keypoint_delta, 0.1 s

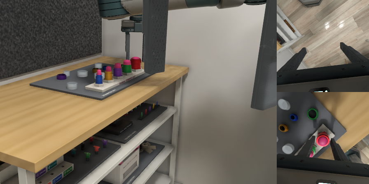R -2 269 1328, 0 100 0, 99 0 14, 58. L 64 74 298, 0 100 0, 62 0 -79, 128. Base. Camera 341, 1 30 95, 100 -3 0

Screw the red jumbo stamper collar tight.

R500501500525499452474499546 L500500500500500500500500500 B500500500
